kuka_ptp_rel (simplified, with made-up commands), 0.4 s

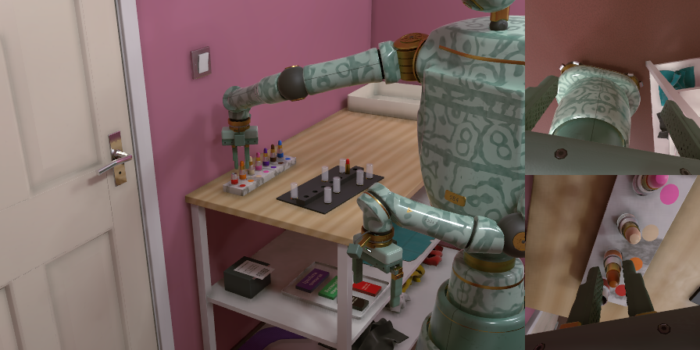R joints 81 38 116 52 -68 -83 56, 294 -723 74, 0 1 -100, -83 55 1, 23. L joints 26 -5 -44 88 62 -135 97, 385 -5 17, 0 0 -100, 0 -100 0, 110. Torso joints 373. Base. Camera 1239 897 801, -49 -78 -38, -84 55 -4

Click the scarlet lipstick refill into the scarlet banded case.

R: PTP_REL {A1 5.00, A2 -1.58, A3 -3.39, A4 5.48, A5 -0.41, A6 -2.44, A7 -1.69}
L: PTP_REL {A1 -0.03, A2 0.05, A3 0.02, A4 0.07, A5 0.02, A6 0.00, A7 -0.01}
